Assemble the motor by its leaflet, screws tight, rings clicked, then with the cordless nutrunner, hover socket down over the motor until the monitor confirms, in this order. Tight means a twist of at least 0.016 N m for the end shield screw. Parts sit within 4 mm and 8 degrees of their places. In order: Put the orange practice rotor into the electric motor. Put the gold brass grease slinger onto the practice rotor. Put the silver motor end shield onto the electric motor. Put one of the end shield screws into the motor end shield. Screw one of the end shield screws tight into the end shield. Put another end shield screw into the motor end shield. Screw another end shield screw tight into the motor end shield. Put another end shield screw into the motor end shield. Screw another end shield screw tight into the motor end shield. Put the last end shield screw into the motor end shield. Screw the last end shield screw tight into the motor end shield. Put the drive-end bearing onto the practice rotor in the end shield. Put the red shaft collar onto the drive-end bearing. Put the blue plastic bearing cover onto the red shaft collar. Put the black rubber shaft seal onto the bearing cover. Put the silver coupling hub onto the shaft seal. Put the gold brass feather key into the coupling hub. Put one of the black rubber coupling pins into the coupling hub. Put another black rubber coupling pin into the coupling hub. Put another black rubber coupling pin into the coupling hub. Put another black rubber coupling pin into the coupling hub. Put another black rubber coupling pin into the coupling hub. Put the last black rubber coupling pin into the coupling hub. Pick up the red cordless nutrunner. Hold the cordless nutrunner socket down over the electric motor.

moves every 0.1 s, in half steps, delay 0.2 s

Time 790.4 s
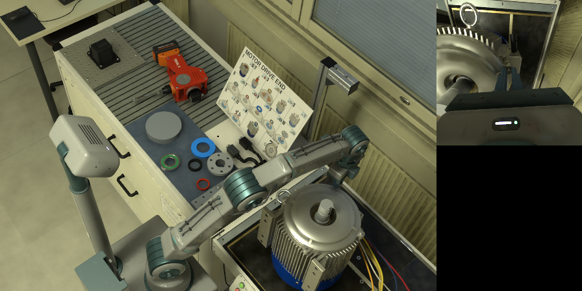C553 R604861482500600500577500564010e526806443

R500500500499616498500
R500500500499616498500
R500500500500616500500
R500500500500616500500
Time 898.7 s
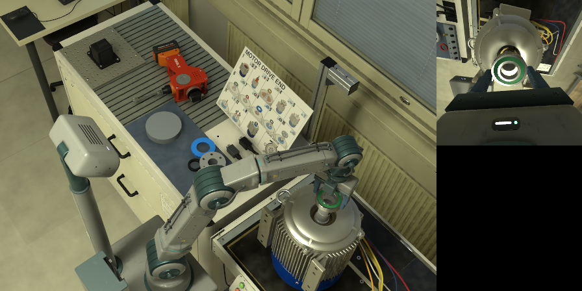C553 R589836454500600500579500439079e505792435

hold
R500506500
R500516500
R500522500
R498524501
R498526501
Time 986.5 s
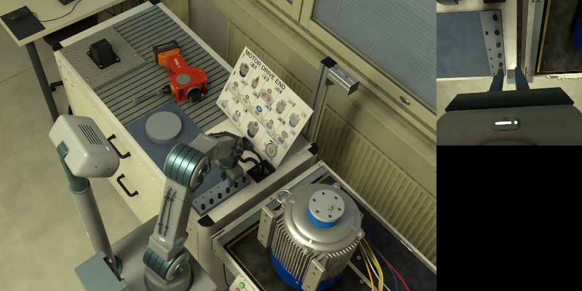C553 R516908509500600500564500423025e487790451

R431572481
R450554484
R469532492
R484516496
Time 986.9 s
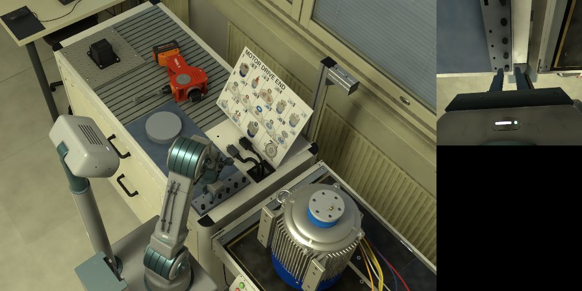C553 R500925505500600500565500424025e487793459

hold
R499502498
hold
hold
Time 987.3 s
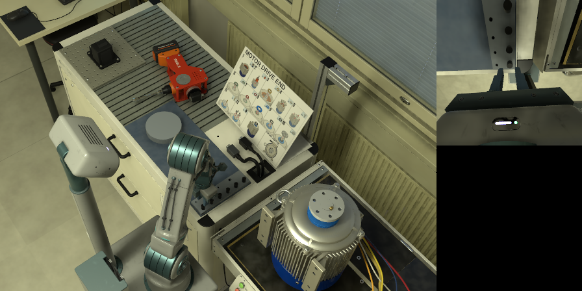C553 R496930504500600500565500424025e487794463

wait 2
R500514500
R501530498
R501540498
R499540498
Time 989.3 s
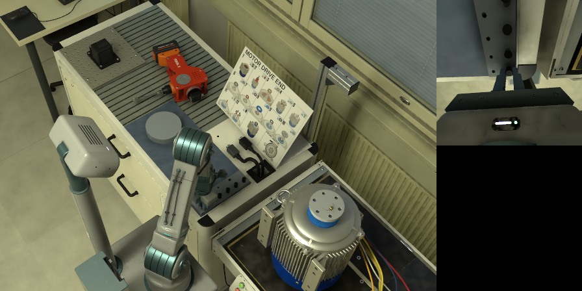C553 R496940504500600500565500424014e490800472

R519438508
R539430517
R560426524
R577426525
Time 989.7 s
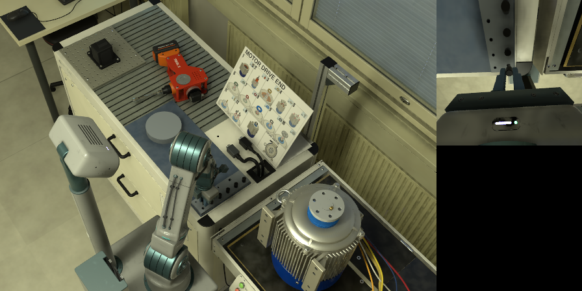C553 R498930504500600500565500424014e488795463

R584424528
R587422525499500498500
R586420521
R585420515
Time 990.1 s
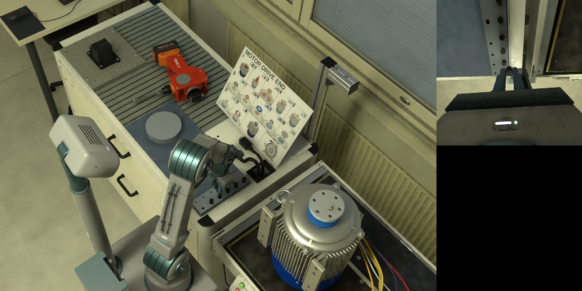C553 R512914510499600500565501424014e489792455

R584418511
R583416507
R583414501
R581414495
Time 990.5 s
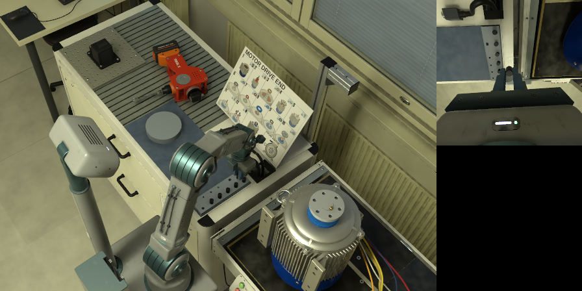C553 R530897513500600500565500424014e491791451

R580414491
R579414485
R577414480
R575414472
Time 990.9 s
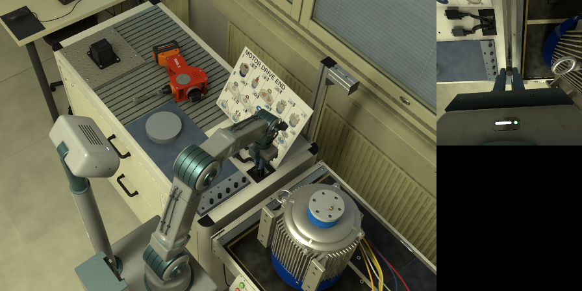C553 R546879513500600500565500424014e493791450

R574416466
R576420457
R574424452
R574430441
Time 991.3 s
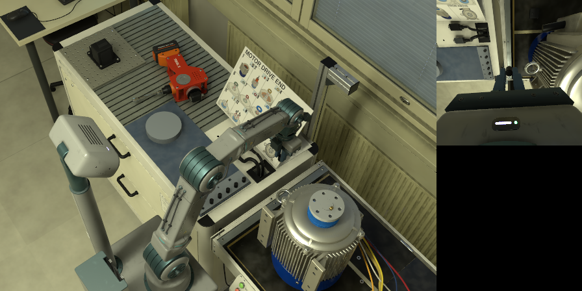C553 R562861507500600500565500424014e498792449

R571434432
R567438424
R563442417
R557448411
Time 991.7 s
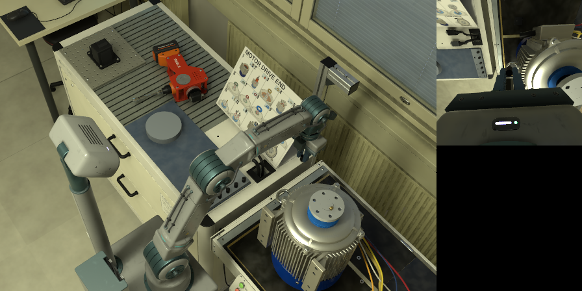C553 R577846496500600500565500424014e504795448

R554456405
R550466400
R546478399
R534494419
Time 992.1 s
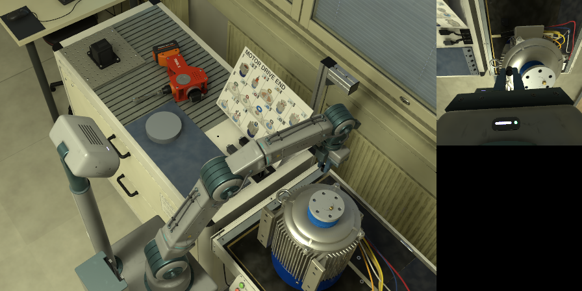C553 R589835477500600501565500424014e511797444

R521506445
R510512475
R502510493
R500508500
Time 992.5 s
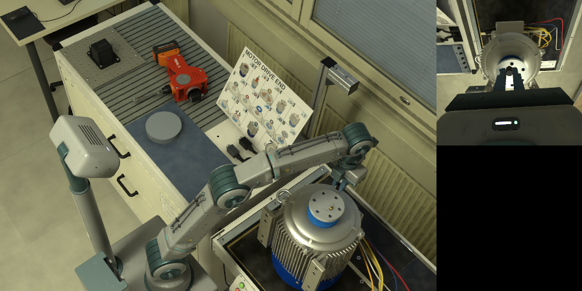C553 R597833460500600501565500424014e515798439

hold
hold
hold
hold
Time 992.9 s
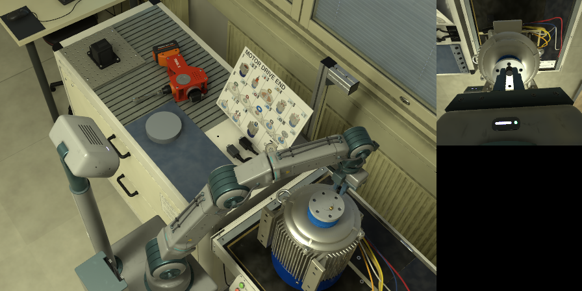C553 R597834460500600500565500424014e515798439

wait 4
R500502500
R500506500
R500508500
R498510501
R498510501
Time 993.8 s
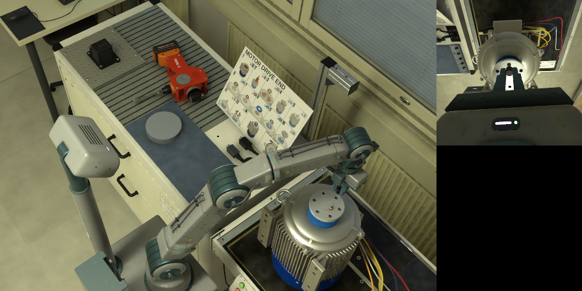C553 R597835460500600500565500424014e515798439

R499510498
R500510500
R500510500
R498510501
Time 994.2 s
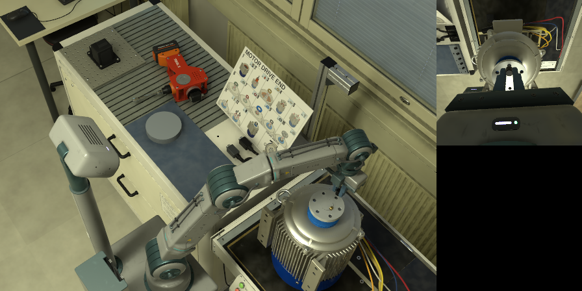C553 R597837460500600500565500424014e514797438

R499508498
R500508500498492501500
R500508500498476501500
R500508500500464500500
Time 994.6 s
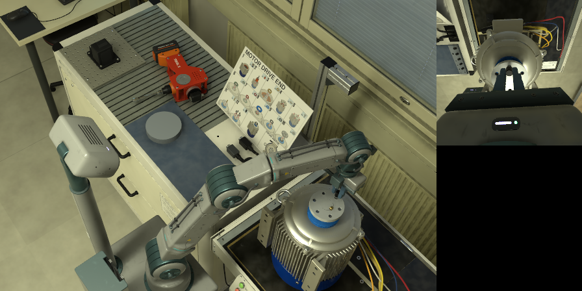C553 R597839459500600500565500424014e514797438

R499506498500460500500
R499506498500460500500
R501506502500460500500
R500506500500460500500
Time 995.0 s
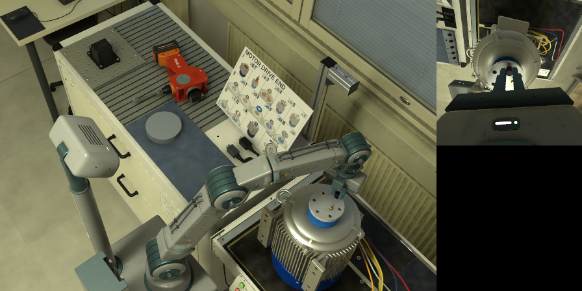C553 R597841459500600500582500443014e513797438

R500506500500460500500
R500506500500460500500
R500504500500460500500
R500502500500468500500
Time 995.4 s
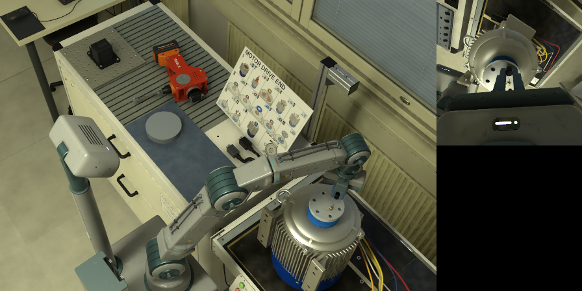C553 R597842460500600500595500469014e513797437

hold
hold
hold
R500500500500500500510
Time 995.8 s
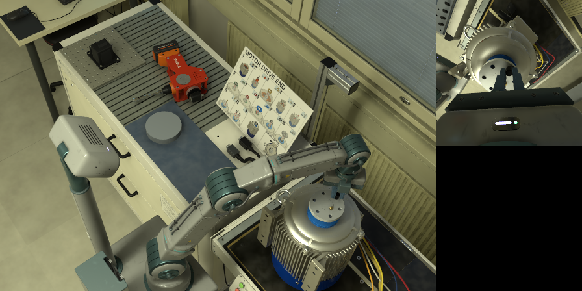C553 R597843460500600500599500487014e513797436

hold
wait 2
R500490500
R500474500
R491464515
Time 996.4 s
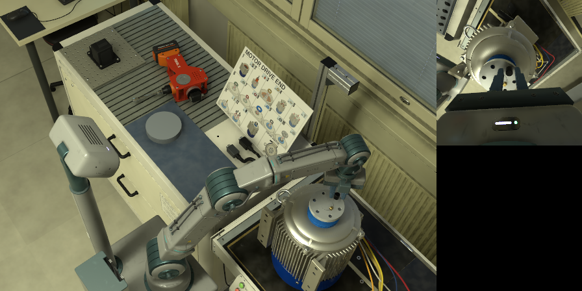C553 R597843460500600500599500487024e514797436

R480464541
R464474569500502500500
R451490589
R442508594500504500500
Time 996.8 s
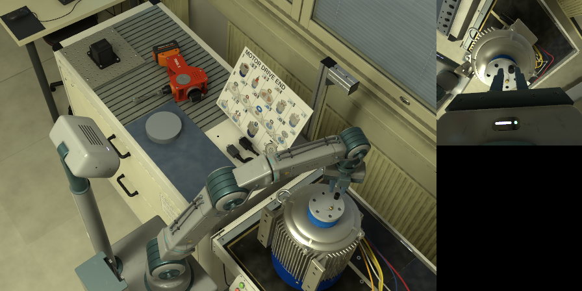C553 R595837463500600500599500487024e513797437

R435522591500506500500
R430532587501508502500
R426540581501508502500
R424548574502510499500
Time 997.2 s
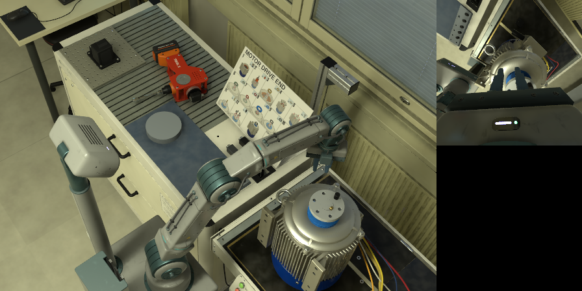C553 R584837481500600499599499484024e507795442

R420552566502510499500
R418556557500510500500
R418560550500512500500
R418566542500512500500
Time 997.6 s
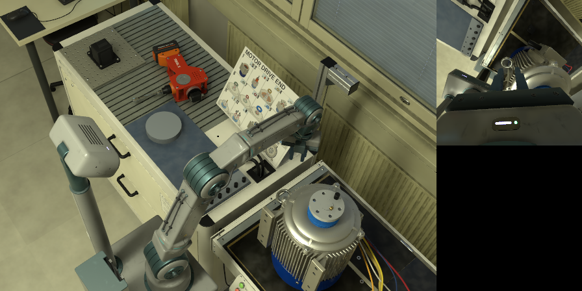C553 R568847497500600500597500477024e499792444

R418574536502514499500
R425582528502514501500
R433590522501516502500
R438594516500518500500
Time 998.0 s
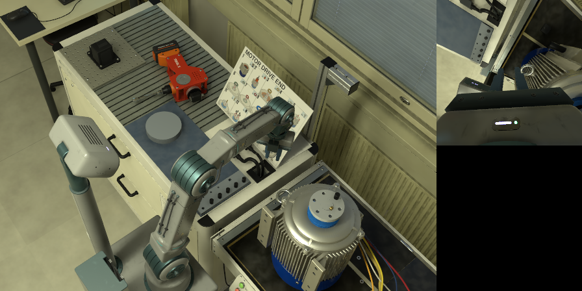C553 R551861506501600500595499468024e491789444

R437596512500520500500
R436594509500522500500
R438594508500522500500
R437596506500522500500
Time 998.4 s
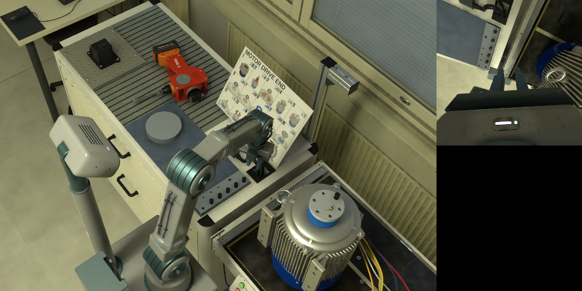C553 R537881510500600500590500456024e489789445

R435596503502522501500e514508523
R434596501502522501503
R435594498500524500500
R433594497500522500500
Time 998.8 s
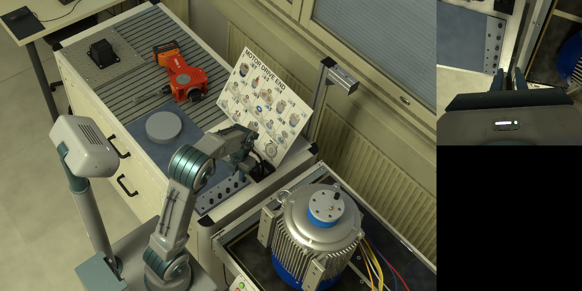C553 R524901511500600500582500442024e490790450

R433594495500522500500
R442580492500520500500
R457558495500514500500
R472536497502508499500
